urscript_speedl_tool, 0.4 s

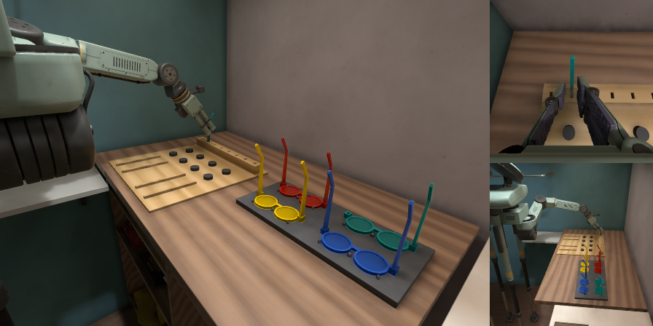R -138 243 952, 48 79 40, 64 0 -77, 20. Base. Camera 1135, 1 37 93, 100 -3 0

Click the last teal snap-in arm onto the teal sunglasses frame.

speedl(in_tool([0.005, -0.001, -0.006, 0.01, -0.71, 0.01]), a=5)
rq_move(213)
set_base([0.000, 0.000, 0.000])
